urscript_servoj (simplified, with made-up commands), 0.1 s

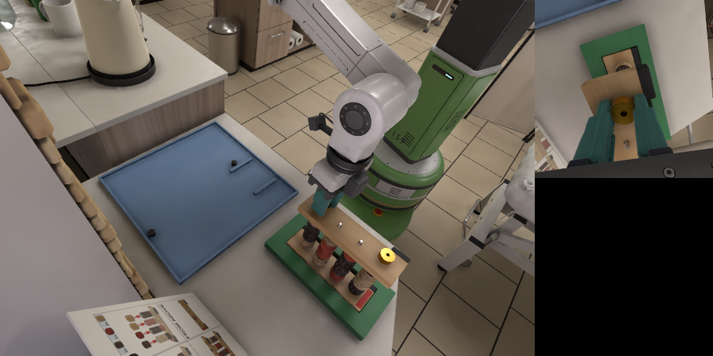R joints 11 95 -109 118 86 -71 7, 710 291 914, 0 0 -100, -99 -17 0, 24. Torso joints 429. Base. Camera 1004 497 1366, -38 -52 -77, -88 47 11
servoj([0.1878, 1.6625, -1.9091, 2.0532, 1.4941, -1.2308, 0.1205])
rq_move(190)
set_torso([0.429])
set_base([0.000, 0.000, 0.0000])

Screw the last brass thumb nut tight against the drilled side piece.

servoj([0.1927, 1.6586, -1.8981, 2.0549, 1.4964, -1.2423, 0.5809])
rq_move(220)
set_torso([0.426])
